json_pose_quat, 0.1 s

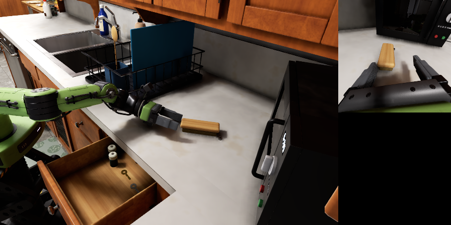R 719 10 955, 96 -21 -21, -13 -94 31, 94. Camera 714 -672 1438, -3 84 -55, 100 6 3
{"arm": {"position": [0.719, 0.010, 0.955], "rotation": [0.167, 0.777, 0.044, 0.605], "gripper": 0.094}}

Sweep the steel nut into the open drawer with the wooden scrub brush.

{"arm": {"position": [0.716, 0.013, 0.969], "rotation": [0.202, 0.779, 0.100, 0.586]}}
